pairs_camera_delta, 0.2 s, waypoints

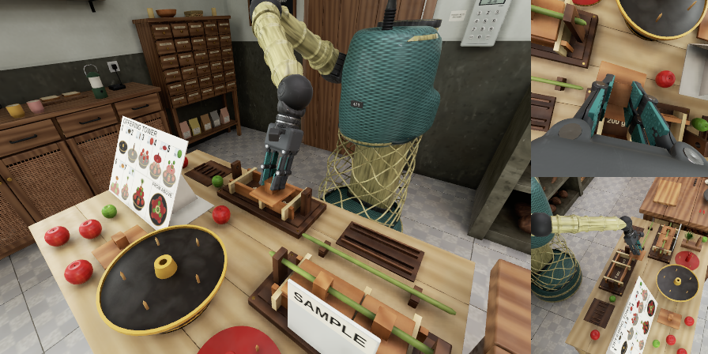R 21 10 658, -23 94 25, -73 -33 60, 28. Base. Camera 540, -5 -84 -54

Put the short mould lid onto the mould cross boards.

position x=+25 y=-28 z=+49 rotation rx=+0.4 ry=-1.6 rz=-1.2 grip=-28 | base forward=+0 left=+0 turn_left=+0.0
